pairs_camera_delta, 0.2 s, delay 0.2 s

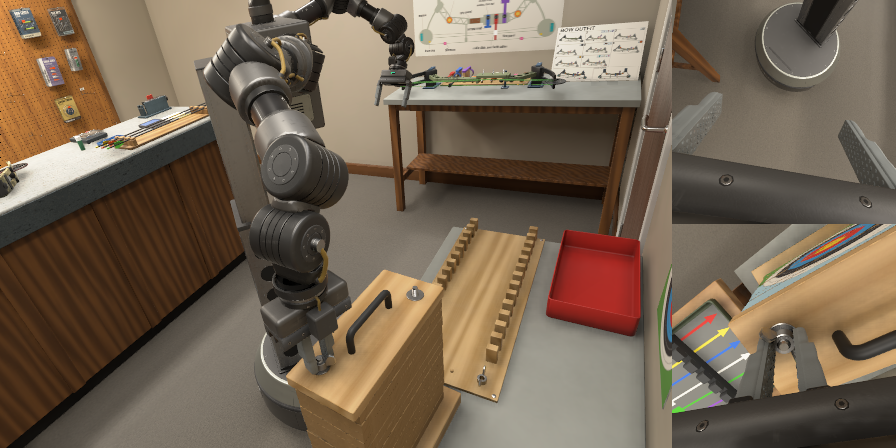R -24 193 604, 15 85 50, 78 -41 47, 19. L 208 -462 1607, -20 98 8, -79 -21 58, 110. Base. Camera 785, -14 -85 -50

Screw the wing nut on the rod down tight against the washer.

R: position x=+0 y=+0 z=+0 rotation rx=+0.3 ry=+1.7 rz=+1.0 grip=+11 | L: position x=+0 y=+0 z=+0 | base forward=+0 left=+0 turn_left=+0.0
